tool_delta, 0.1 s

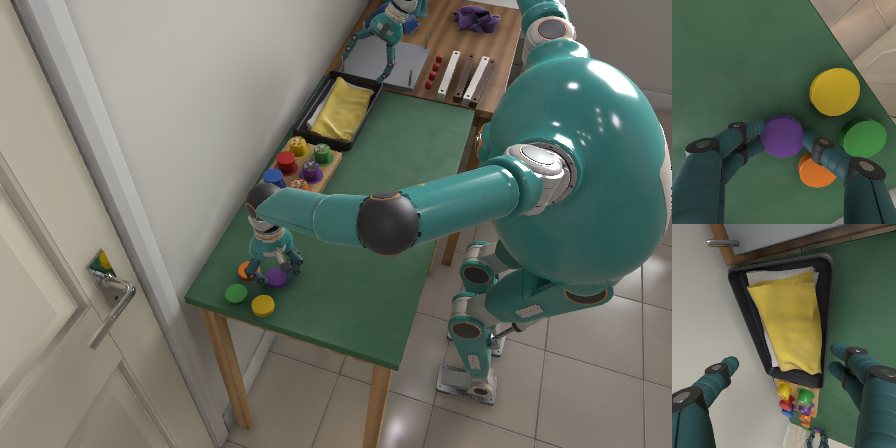R 88 872 1325, -48 86 -17, 82 38 -43, 100, tips 0 -59 146, 12 58 147, -12 57 147. L -121 987 696, 1 100 -1, -90 1 -43, 38, tips 0 28 145, 12 -28 146, -12 -28 146. Base. Camera 1009, 1 76 65, 100 -1 0

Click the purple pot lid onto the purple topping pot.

R500500499500500500501t500500500i500500500m500500500 L499499482500500500485t500467486i500528490m500527491 B500500500
